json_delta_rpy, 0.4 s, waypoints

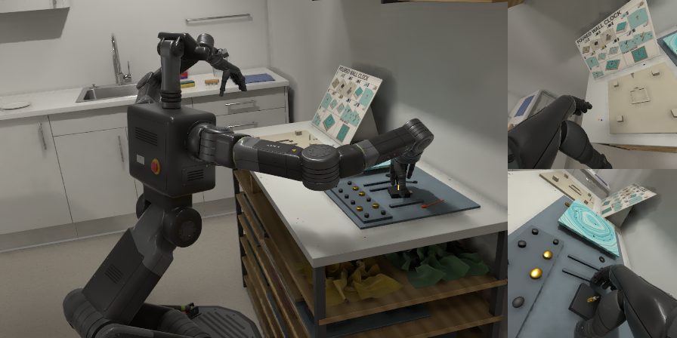R 484 -537 34, -1 0 -100, 67 74 -1, 76, tips 15 1 124, 21 92 126, 4 92 125, -12 93 122, -27 93 108. L 475 253 242, 0 0 -100, -100 0 0, 96, tips 15 12 123, 21 -106 124, 4 -106 125, -13 -107 122, -28 -104 102. Base. Camera -700 -1330 645, 58 73 -36, 76 -64 -7

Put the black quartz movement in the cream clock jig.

{"right": {"position": {"x": -0.5, "y": 0.3, "z": -6.4}, "rotation": {"roll": -0.1, "pitch": -0.1, "yaw": -0.7}, "grip": 0.80, "thumb": {"thumb_x": 0.1, "thumb_y": -0.2, "thumb_z": 0.0}, "index": {"index_x": 0.0, "index_y": 0.3, "index_z": -0.5}, "middle": {"middle_x": -0.1, "middle_y": 0.6, "middle_z": 0.0}, "ring": {"ring_x": -0.1, "ring_y": 0.5, "ring_z": 0.0}, "little": {"little_x": -0.1, "little_y": 0.6, "little_z": -0.1}}, "left": {"position": {"x": -0.3, "y": 0.7, "z": 0.0}, "rotation": {"roll": 0.0, "pitch": -0.1, "yaw": 0.0}}}
